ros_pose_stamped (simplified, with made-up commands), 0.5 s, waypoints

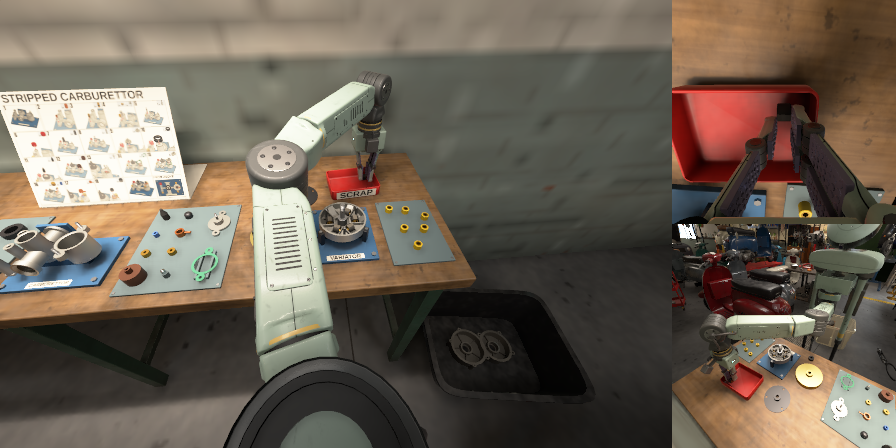R 868 -156 37, 0 0 -100, 9 -100 0, 14. Base. Head -5 46. Camera 236 -7 482, 69 -6 -72, -9 -100 0
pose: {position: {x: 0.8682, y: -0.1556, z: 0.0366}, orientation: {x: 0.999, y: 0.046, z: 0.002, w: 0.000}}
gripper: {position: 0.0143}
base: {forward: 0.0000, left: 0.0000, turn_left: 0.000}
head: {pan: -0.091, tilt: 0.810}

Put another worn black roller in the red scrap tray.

pose: {position: {x: 0.8673, y: -0.1554, z: 0.0535}, orientation: {x: 0.999, y: 0.046, z: 0.002, w: 0.000}}
gripper: {position: 0.0293}
base: {forward: -0.0005, left: 0.0000, turn_left: 0.000}
